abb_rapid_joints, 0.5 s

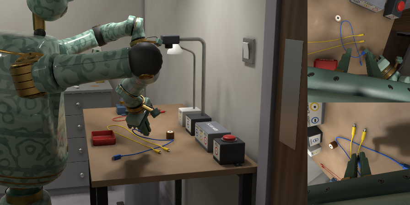R joints 112 25 -119 125 -143 52 -36, 438 2 90, 35 45 -82, -52 -64 -57, 8. L joints 117 45 -88 116 128 -92 102, 470 119 259, 21 -29 -94, 1 -96 30, 35. Torso joints 280. Base. Camera 191 -1355 503, 19 96 -22, 98 -20 -1
T_ROB_R: MoveAbsJ [112.0,25.4,-118.5,124.7,-142.8,51.8,-36.0], vmax, fine, tool0;
T_ROB_R: g_MoveTo 7.9;
T_ROB_L: MoveAbsJ [116.8,44.8,-88.1,115.6,128.1,-92.4,102.1], vmax, fine, tool0;
T_ROB_L: g_MoveTo 34.6;
Set_torso [279.9];
Set_base [0.0,0.0,0.0];

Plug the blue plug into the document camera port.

T_ROB_R: MoveAbsJ [117.7,27.4,-129.0,112.2,-96.5,15.6,-83.5], vmax, fine, tool0;
T_ROB_R: g_MoveTo 0.4;
T_ROB_L: MoveAbsJ [104.2,46.4,-86.7,124.7,101.1,-74.2,108.1], vmax, fine, tool0;
Set_torso [276.7];
Set_base [0.1,-0.2,0.0];
